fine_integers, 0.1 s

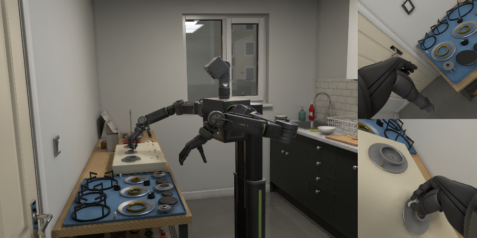R 471 -585 117, 0 0 -100, 94 34 0, 4, tips 13 30 104, 20 46 105, 5 48 105, -9 36 47, -18 35 43. L 414 396 259, 0 0 -100, -97 25 0, 81, tips 13 10 103, 18 -89 104, 3 -90 105, -11 -90 102, -24 -88 86. Base. Camera 879 1538 609, -33 -93 -14, -94 34 -3
47104,-58453,11695,-18100,-25661,-37,386,1276,3042,10433,2032,4609,10524,463,4768,10519,-879,3595,4688,-1823,3476,4291,41388,39612,25908,19255,-24819,74,8060,1266,1035,10330,1773,-8905,10425,333,-8955,10524,-1054,-9010,10210,-2365,-8791,8572,0,0,0

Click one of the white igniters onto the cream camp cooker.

47079,-58461,10900,-18145,-25702,19,0,1313,3953,10136,1908,4190,10348,455,4201,10252,-897,3618,4653,-1789,3473,4295,41372,39617,25911,19251,-24811,91,8060,1266,1035,10330,1773,-8905,10425,333,-8955,10524,-1054,-9010,10210,-2365,-8791,8572,0,0,0
